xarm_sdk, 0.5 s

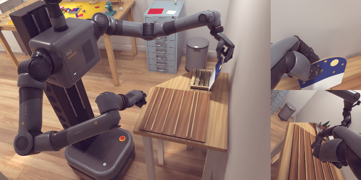R 459 -57 117, 18 27 -95, 15 94 30, 0, tips 35 77 94, 30 110 121, 6 40 65, -13 37 59. L 719 333 182, -5 -60 -80, -97 -15 17, 0, tips 17 -41 123, 24 -55 125, 6 -53 123, -14 -42 56. Base. Camera 836 -617 805, -43 62 -65, 87 48 -11
right.set_servo_cartesian([459.2, -57.3, 116.8, 162.6, 7.2, 168.4])
right.set_gripper_position(0)
right.move_thumb(35.2, 77.1, 94.1)
right.move_index(29.5, 110.0, 120.6)
right.move_middle(5.6, 40.4, 64.8)
right.move_ring(-13.0, 37.2, 59.0)
left.set_servo_cartesian([719.3, 333.2, 181.7, 168.0, -35.3, -74.3])
left.set_gripper_position(0)
left.move_thumb(16.7, -40.8, 123.0)
left.move_index(24.2, -55.2, 124.5)
left.move_middle(5.6, -53.5, 123.3)
left.move_ring(-13.5, -42.2, 56.4)
base.move(0.0, 0.0, 0.0)

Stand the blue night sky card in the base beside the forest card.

right.set_servo_cartesian([458.7, -57.9, 116.7, 162.6, 7.2, 168.4])
right.move_thumb(35.9, 77.3, 94.3)
right.move_index(29.5, 109.2, 121.1)
right.move_middle(5.6, 40.6, 65.1)
right.move_ring(-13.1, 37.2, 59.0)
left.set_servo_cartesian([703.5, 402.8, 171.3, 167.9, -35.2, -74.3])
left.set_gripper_position(4)
left.move_thumb(20.0, -64.3, 112.1)
left.move_index(23.3, -41.8, 119.0)
left.move_middle(5.6, -43.5, 118.2)
left.move_ring(-13.4, -42.3, 56.3)
